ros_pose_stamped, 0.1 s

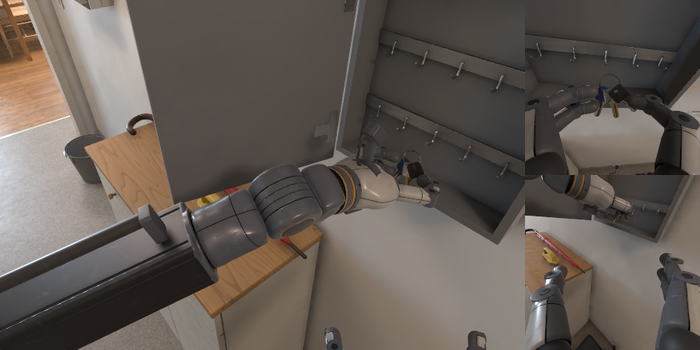R 653 -194 331, 79 59 -15, 61 -76 23, 126, tips 0 -75 146, 12 74 147, -12 74 147. L 856 -59 387, 96 -11 -26, -10 -99 8, 36, tips 0 28 130, 12 -25 130, -12 -26 130. Camera 425 -233 725, 49 59 -64, 77 -64 0
right_pose: {position: {x: 0.6525, y: -0.1942, z: 0.3314}, orientation: {x: -0.686, y: -0.323, z: -0.639, w: 0.129}}
right_gripper: {position: 0.1261}
right_thumb: {thumb_x: 0.0000, thumb_y: -0.0749, thumb_z: 0.1456}
right_index: {index_x: 0.0115, index_y: 0.0736, index_z: 0.1467}
right_middle: {middle_x: -0.0115, middle_y: 0.0736, middle_z: 0.1467}
left_pose: {position: {x: 0.8556, y: -0.0591, z: 0.3873}, orientation: {x: 0.792, y: -0.014, z: 0.607, w: 0.061}}
left_gripper: {position: 0.0361}
left_thumb: {thumb_x: 0.0000, thumb_y: 0.0276, thumb_z: 0.1296}
left_index: {index_x: 0.0115, index_y: -0.0254, index_z: 0.1298}
left_middle: {middle_x: -0.0115, middle_y: -0.0258, middle_z: 0.1301}

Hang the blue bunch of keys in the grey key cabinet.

left_pose: {position: {x: 0.8617, y: -0.0583, z: 0.3888}, orientation: {x: 0.792, y: -0.012, z: 0.608, w: 0.064}}
left_gripper: {position: 0.0211}
left_thumb: {thumb_x: 0.0000, thumb_y: 0.0250, thumb_z: 0.1288}
left_index: {index_x: 0.0115, index_y: -0.0233, index_z: 0.1288}
left_middle: {middle_x: -0.0115, middle_y: -0.0232, middle_z: 0.1289}
